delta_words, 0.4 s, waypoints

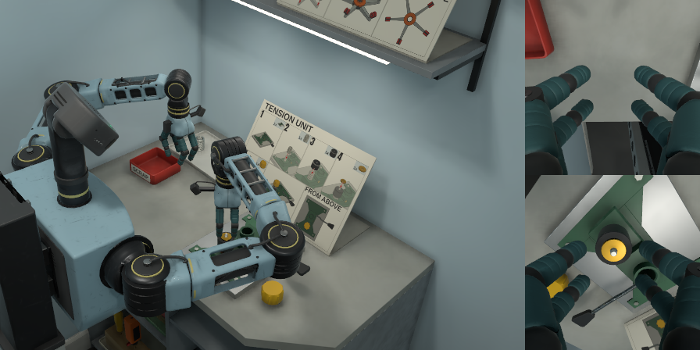R -30 1032 1234, 0 100 0, -7 0 100, 46, tips 19 -30 131, 19 31 131, -19 31 131, -19 -31 131. L -177 998 1494, 0 100 0, 70 0 -71, 38, tips 19 27 131, 19 -27 131, -19 -27 131, -19 27 131. Base. Camera 1954, 3 58 82, 100 -6 0

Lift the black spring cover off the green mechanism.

R down 42 away 1 tipaway 0 open 1t500500500i500500500m500500501r500500501 L right 0 open 1t500500500i500501501m500501501r500499501 B500500500
